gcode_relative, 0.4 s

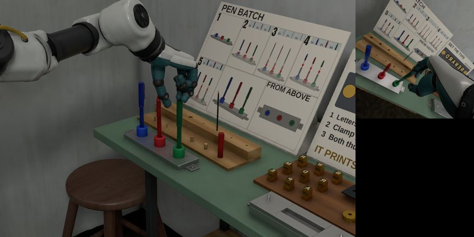R 429 -480 159, 10 -3 -99, 95 -28 11, 22, tips 14 28 125, 23 65 126, 6 65 125, -10 41 66, -22 39 59. Base. Camera -444 -1088 579, 75 52 -40, 57 -82 0

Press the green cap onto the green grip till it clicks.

G91 G1 X9.5 Y1.5 Z5.5 A0.0 B0.0 C0.0 S23.0
M100 (index) 0.9 0.9 0.2
